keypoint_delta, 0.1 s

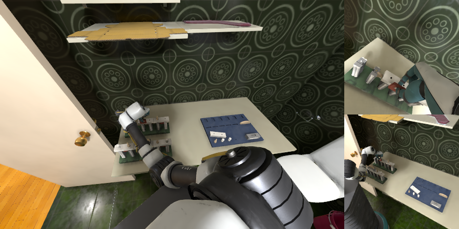R -201 586 516, 0 100 3, -9 -3 100, 0, tips 15 38 124, 16 56 125, 7 45 63, -10 43 56, -22 42 51. Base. Head -38 46. Camera 764, 0 72 70, 100 0 0

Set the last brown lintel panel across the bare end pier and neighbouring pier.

R446492508500500501500500501t501510497i502490497m500500500r500500501l500500500 B500500500
